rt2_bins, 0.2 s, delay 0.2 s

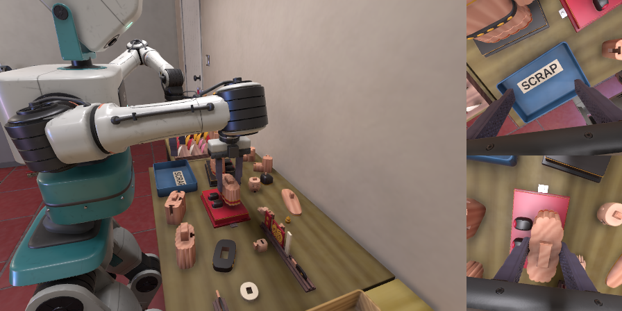R 428 -12 88, 0 0 -100, 100 1 0, 52. L 297 218 157, 0 0 -100, -39 -92 0, 110. Base. Camera 199 -684 518, 31 86 -41, 94 -33 1

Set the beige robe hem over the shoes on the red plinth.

0 128 128 127 129 128 128 170 128 128 128 128 128 128 36 128 128 128
